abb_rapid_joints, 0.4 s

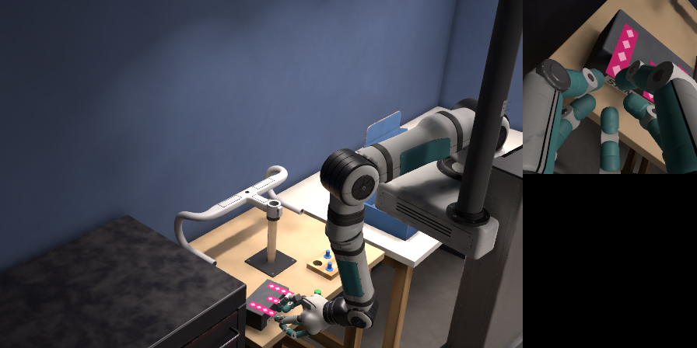R joints -77 91 107 54 -70 125, 330 319 68, 83 24 -50, 12 -96 -27, 27, tips 0 -22 146, 21 -7 146, 13 17 146, -13 17 146, -21 -7 146. Torso joints 970. Base. Camera -636 1321 1251, 65 -60 -47, -66 -75 4
MoveAbsJ [-76.8,91.4,106.7,53.5,-70.3,125.0], vmax, fine, tool0;
g_MoveTo 27.0;
Set_thumb [0.0,-22.0,146.3];
Set_index [20.6,-6.9,146.3];
Set_middle [12.6,17.2,146.3];
Set_ring [-12.6,17.1,146.4];
Set_little [-20.6,-7.0,146.3];
Set_torso [970.3];
Set_base [0.0,0.0,0.0];

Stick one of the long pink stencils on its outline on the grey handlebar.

MoveAbsJ [-72.7,91.2,105.2,50.4,-70.2,122.8], vmax, fine, tool0;
g_MoveTo 27.4;
Set_thumb [0.0,-22.1,146.3];
Set_index [21.0,-7.0,146.4];
Set_middle [12.9,17.4,146.5];
Set_ring [-12.9,17.4,146.5];
Set_little [-20.9,-7.0,146.4];
Set_base [-0.2,0.2,0.0];
